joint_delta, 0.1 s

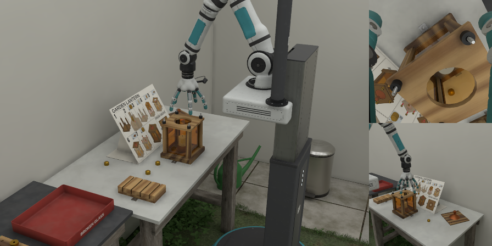R joints 4 22 131 1 27 -95, 444 -25 243, 0 1 -100, 1 100 1, 158, tips 0 -91 147, 86 -28 146, 53 73 147, -53 72 147, -86 -28 146. Torso joints 839. Base. Camera -481 1839 1073, 41 -82 -41, -89 -45 -1

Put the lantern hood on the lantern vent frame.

R503492498500510497499t500505500i496501500m498497500r502497500l504501500 B500500500
